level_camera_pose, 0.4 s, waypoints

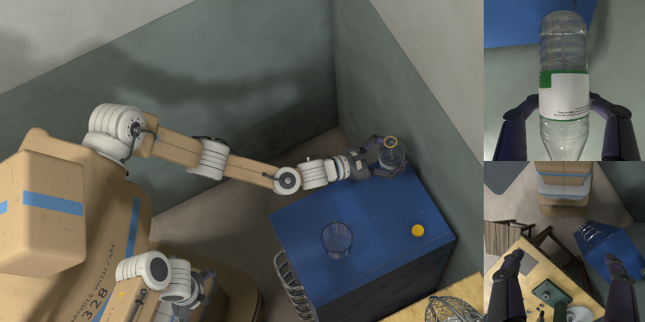R -318 1472 297, 0 100 0, 34 0 94, 126, tips 0 -74 146, 0 74 147. L 137 1709 717, 91 28 30, -31 0 95, 46, tips 0 33 146, 0 -30 146. Camera 1810, -14 91 39, 99 15 0
R420868324500600500534500594126t500500500i500500500 L534927429591528530469500595046t500500500i500500500

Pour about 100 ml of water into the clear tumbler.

L529927425591527530469500595000t500465489i500540486
